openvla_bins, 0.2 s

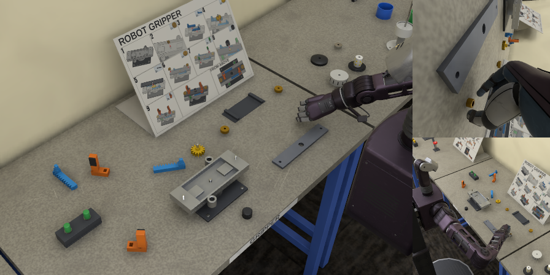R 288 -64 1541, -39 9 92, -83 39 -40, 14, tips 12 21 104, 13 58 106, 5 36 62, -8 34 56, -18 33 50. Base. Camera 1046, 0 -72 -70

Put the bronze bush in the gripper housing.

126 130 133 128 128 128 44 128 128 128 128 128 128 128 128 128 128 128 128 128 128 128 128 128 128
